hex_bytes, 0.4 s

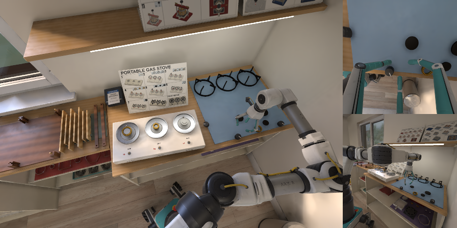R 442 889 423, 0 100 0, 99 0 -16, 56, tips 0 -34 200, 30 17 199, -30 17 199. Base. Head -39 60. Camera 1765, 0 87 49, 100 0 0

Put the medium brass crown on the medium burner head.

8D2C0D8BC7F081C809AE5800800800800800800800800800800800800800800
